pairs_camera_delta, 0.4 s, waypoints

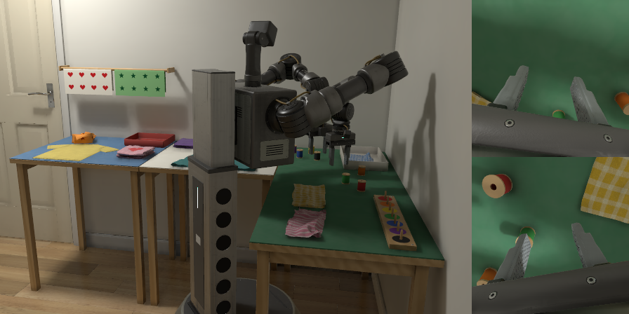R 419 20 1801, 0 97 25, -96 7 -27, 55. L 365 -26 1975, -1 97 25, 96 -6 28, 56. Base. Camera 1332, 1 -97 -25

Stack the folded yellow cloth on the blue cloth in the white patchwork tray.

R: position x=+0 y=-1 z=+0 rotation rx=+0.4 ry=+0.4 rz=+0.3 | L: position x=+0 y=+0 z=+1 rotation rx=+0.2 ry=+0.9 rz=-0.3 | base forward=-6 left=+0 turn_left=-1.4
